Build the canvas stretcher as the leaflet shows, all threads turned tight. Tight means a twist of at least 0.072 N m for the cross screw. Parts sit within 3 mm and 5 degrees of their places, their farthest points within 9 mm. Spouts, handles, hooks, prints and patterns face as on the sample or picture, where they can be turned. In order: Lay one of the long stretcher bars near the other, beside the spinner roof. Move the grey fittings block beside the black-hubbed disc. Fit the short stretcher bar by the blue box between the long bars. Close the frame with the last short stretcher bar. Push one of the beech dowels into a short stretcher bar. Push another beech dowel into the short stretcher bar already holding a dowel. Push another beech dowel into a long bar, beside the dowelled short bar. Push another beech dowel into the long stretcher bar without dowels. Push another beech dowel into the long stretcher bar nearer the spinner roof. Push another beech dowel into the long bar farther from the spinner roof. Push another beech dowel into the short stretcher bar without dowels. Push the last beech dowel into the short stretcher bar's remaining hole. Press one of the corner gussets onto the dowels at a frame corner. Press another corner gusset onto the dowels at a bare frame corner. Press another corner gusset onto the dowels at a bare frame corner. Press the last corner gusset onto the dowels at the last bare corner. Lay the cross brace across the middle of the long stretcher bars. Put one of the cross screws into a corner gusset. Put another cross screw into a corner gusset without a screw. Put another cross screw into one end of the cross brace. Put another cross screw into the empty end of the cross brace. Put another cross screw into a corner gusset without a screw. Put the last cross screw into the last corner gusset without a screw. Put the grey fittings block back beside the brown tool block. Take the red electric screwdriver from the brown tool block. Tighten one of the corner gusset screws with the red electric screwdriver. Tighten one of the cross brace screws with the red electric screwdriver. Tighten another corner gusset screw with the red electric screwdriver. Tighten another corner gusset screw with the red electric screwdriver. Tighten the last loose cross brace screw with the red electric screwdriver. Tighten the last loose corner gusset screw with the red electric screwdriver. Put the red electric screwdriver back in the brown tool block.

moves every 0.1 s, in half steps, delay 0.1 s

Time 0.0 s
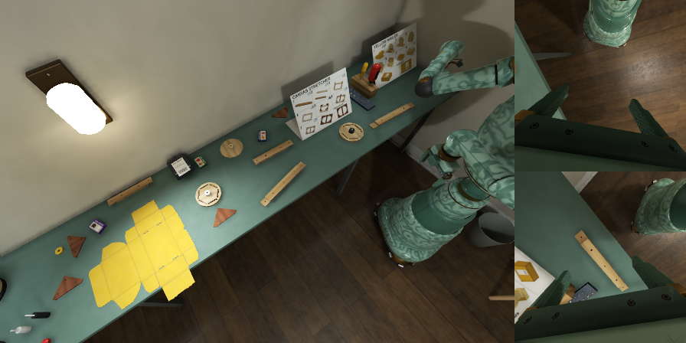C559 R721749528500600501509501400110e677702471 L657729373499600500509500400110e666657303

hold
L500494488500492500500
L498486468500480500500
L496476442500464500500
R502498498 L496466419500450500500
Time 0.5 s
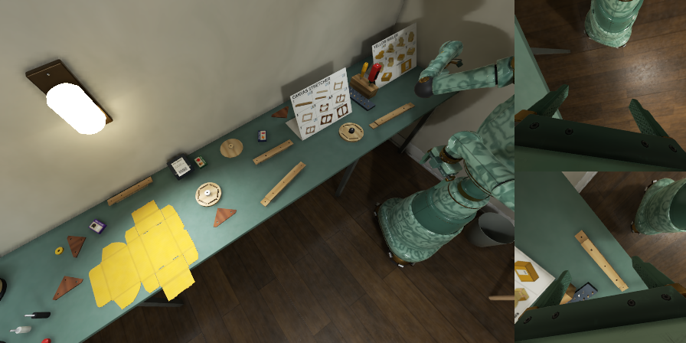C559 R721749528500600501509501400110e677702471 L657727368499600500519500402110e667657300

L495460403500440500500
L494460399500436498500
L492458400500436498500
L492458400498436498500
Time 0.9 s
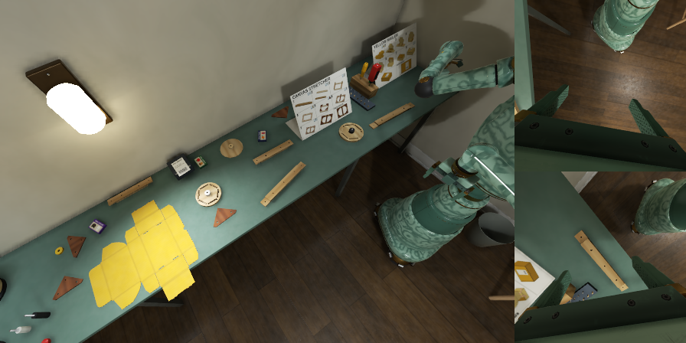C559 R721749528500600501509501400110e677702471 L655719349499600501558501419110e674653282

L494458397498436500500
L494458397500436500500
L494458397500436498500
L492458398498434498500
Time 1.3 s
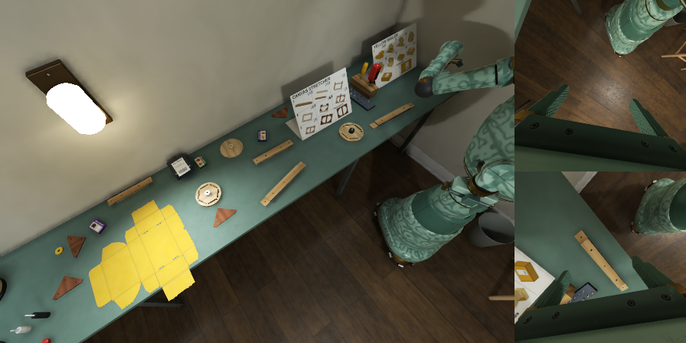C559 R721749528500600501509501400110e677702471 L653711327499600501588501453110e686650265

L491462408498440498500
L494468422498450500500
L495476440498462500500
L497484462498476500500
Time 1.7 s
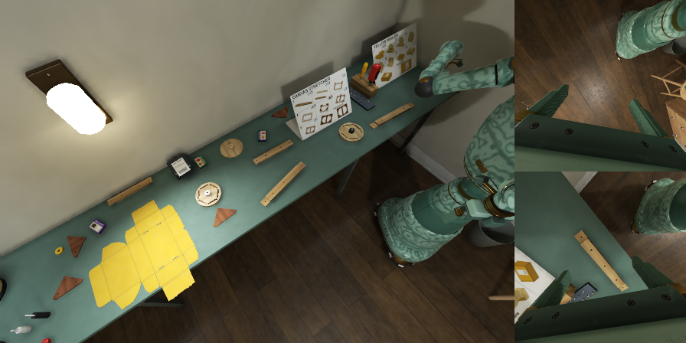C559 R721749528500600501509501400110e677702471 L652703309499600500600501492110e698647255

L498490480500488498500
hold
L500500498500498500500
L500500500
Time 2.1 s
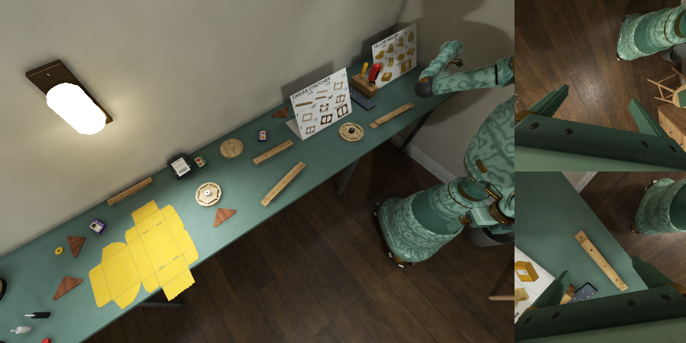C559 R721749528500600501509501400110e677702471 L651702305500600500600500500110e701647253

hold
R500496502
R501488506501496496500
R504474511503490491500
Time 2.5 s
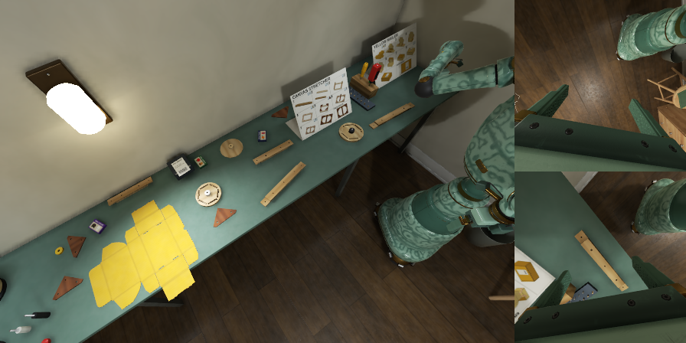C559 R721749528500600501509501400110e677702471 L651702305500600500600500501110e701647253

R508456519503484485500
R511434526502480479500
R514414532503476473500e490476514
R519392535504472469500e491474516
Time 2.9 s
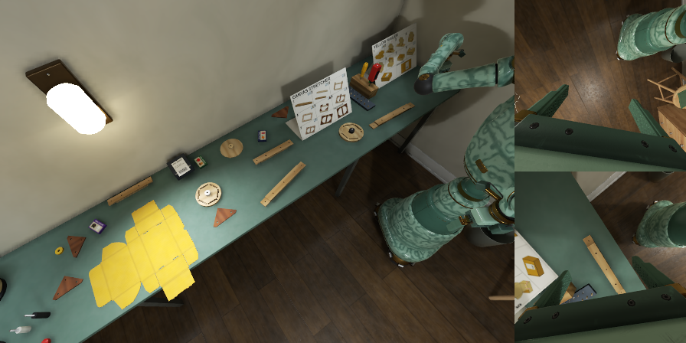C559 R723738532512599504522501402110e675699472 L651702305500600500600500501110e701647253

R522370533505472462500e489470516
R525348526504474457500e487462517
R529326515505476450500e487458517
R533312502503480447500e487456517
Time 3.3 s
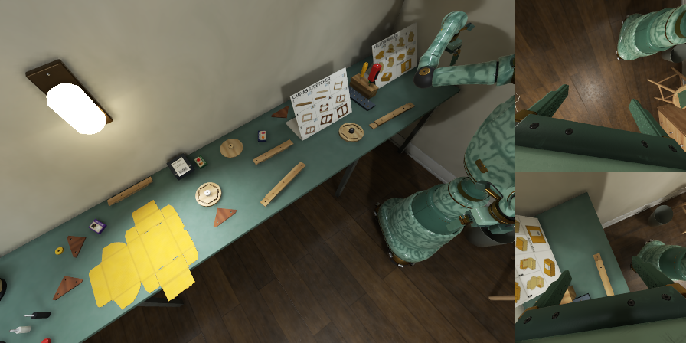C559 R727710538538592512540495408110e673692476 L651702305500600500600500501110e701647253

R533298482502486445500e489456516
R531290460500492443500e491454518
R527290434498500445500e493456518
R520296411499510447500e493456516
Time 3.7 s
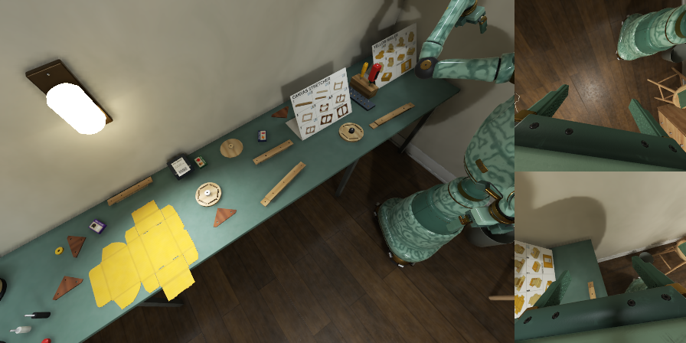C559 R734668532569570517543479412110e670682479 L651702305500600500600500501110e701647253

R513312390497518452500e494458511
R507328371496524456500e498460513
R499352360496528464500e500466512
R490378357495530470500e500468510
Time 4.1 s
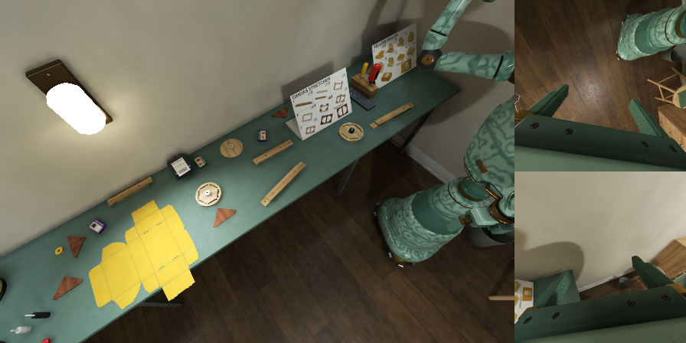C559 R735630509589545506523467408110e669673482 L651702305500600500600500501110e701647253

R481404361496532478500e502472512
R476426370497532484500e504476513
R475446385496528489500e504480509
R478462402497524492500e503484508
